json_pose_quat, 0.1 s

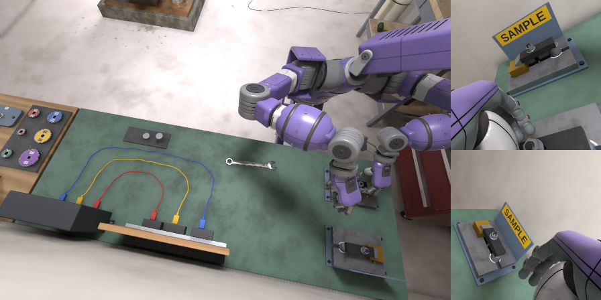R 560 -139 242, 0 0 -100, 90 43 0, 48, tips 15 15 124, 24 78 126, 6 78 125, -10 40 66. L 472 78 88, 0 0 -100, -99 -17 0, 29, tips 15 -25 125, 24 -69 125, 6 -69 125, -10 -40 66. Base. Camera 694 -506 878, -40 3 -91, -2 100 4
{"right": {"position": [0.560, -0.139, 0.242], "rotation": [0.000, -0.536, -0.844, 0.001], "gripper": 0.048, "thumb": [0.015, 0.015, 0.124], "index": [0.024, 0.078, 0.126], "middle": [0.006, 0.078, 0.125], "ring": [-0.010, 0.040, 0.066]}, "left": {"position": [0.472, 0.078, 0.088], "rotation": [0.002, 0.765, -0.644, 0.001], "gripper": 0.029, "thumb": [0.015, -0.025, 0.125], "index": [0.024, -0.069, 0.125], "middle": [0.006, -0.069, 0.125], "ring": [-0.010, -0.040, 0.066]}, "base": [0.000, 0.000, 0.000]}

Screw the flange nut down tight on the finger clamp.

{"right": {"rotation": [0.000, -0.536, -0.844, 0.000], "thumb": [0.015, 0.014, 0.124], "index": [0.025, 0.078, 0.126], "ring": [-0.010, 0.040, 0.065]}, "left": {"position": [0.472, 0.077, 0.088], "rotation": [0.000, 0.902, -0.431, 0.000], "ring": [-0.010, -0.041, 0.065]}}
